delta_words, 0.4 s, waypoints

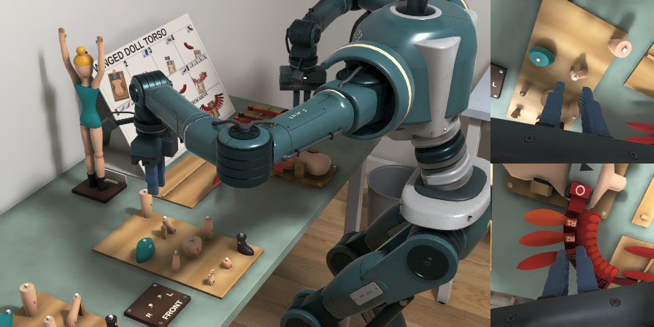R 144 808 1629, 1 100 -2, -100 1 -1, 11. L -172 770 1233, 0 100 0, 29 0 96, 22. Base. Camera 909, 0 50 86, 100 -1 0

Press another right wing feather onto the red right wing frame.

R down 6 away 2 tipnear 1 close 6 L right 0 tipaway 0
